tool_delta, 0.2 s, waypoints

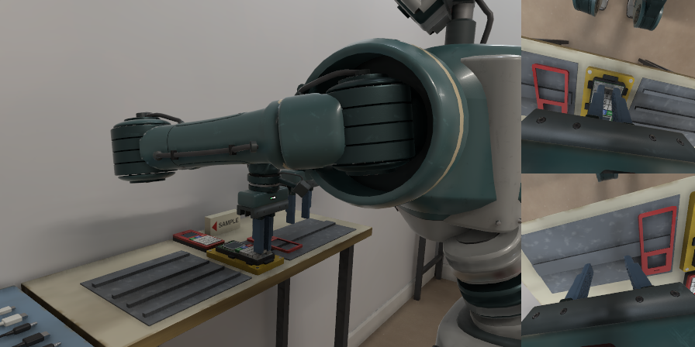R 102 283 1009, 0 100 0, -64 0 -77, 55. L 11 297 825, 0 100 0, -65 0 -76, 14. Base. Camera 341, 0 17 99, 100 -2 0

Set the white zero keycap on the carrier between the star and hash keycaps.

L500500504500500500496 B500500500
